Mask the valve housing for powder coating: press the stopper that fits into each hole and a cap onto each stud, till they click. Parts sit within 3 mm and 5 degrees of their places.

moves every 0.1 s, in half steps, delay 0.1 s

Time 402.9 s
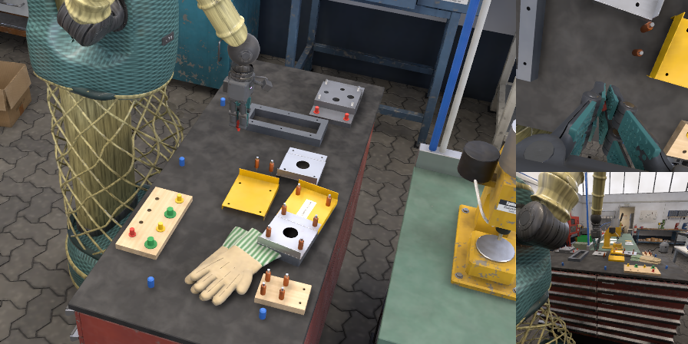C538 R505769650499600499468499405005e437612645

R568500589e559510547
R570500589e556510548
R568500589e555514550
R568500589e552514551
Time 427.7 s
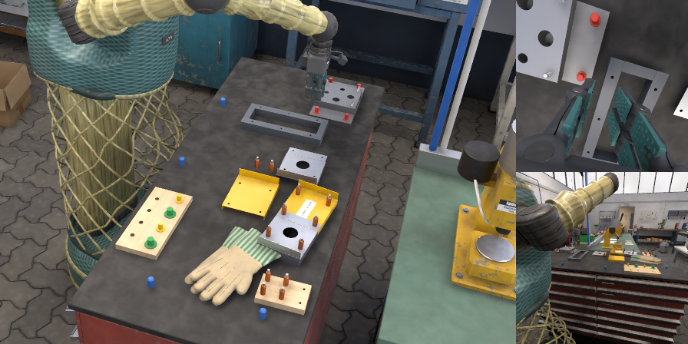C538 R560773695501600500468501405030e478661624

R423500416e423488432
R423500416e419492434
R423500416e416494437
R424502417e413498438
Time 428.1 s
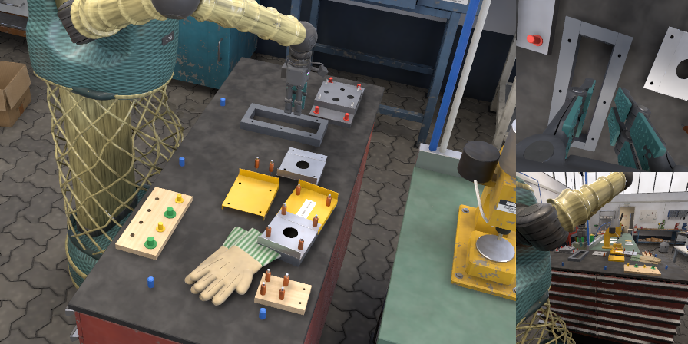C538 R544773676501600500468500405030e460659609

R424502417501500503500e411502441
R425502415e407502446
R425500415e403508448
R424500417e400512449
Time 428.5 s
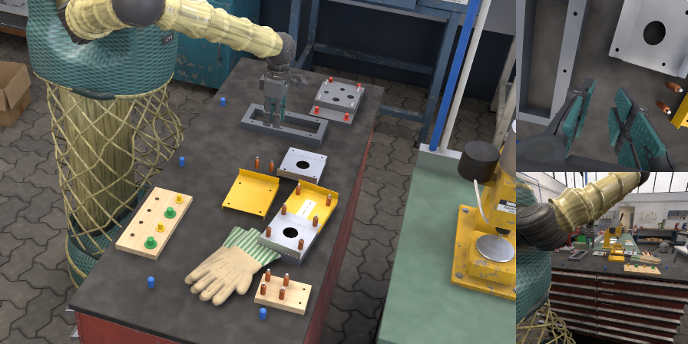C538 R526773656501600501468501405030e435659593

R423500416e397514454
R424500417e394516457
R424502417e392524461
R424500417e389528466
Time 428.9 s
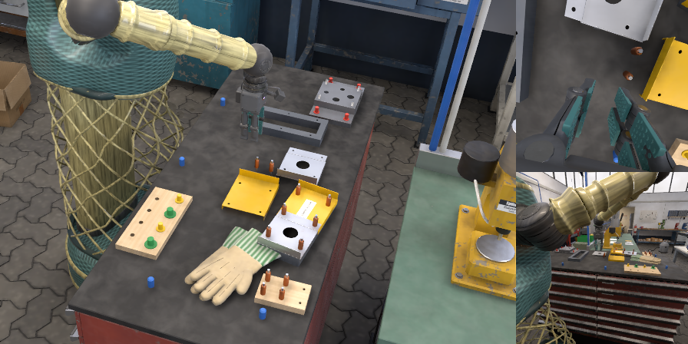C538 R511773640501600501468501405030e417662585

R424500417e386530471
R424500417e386536476
R424500417e386540480
R425502415e386548485
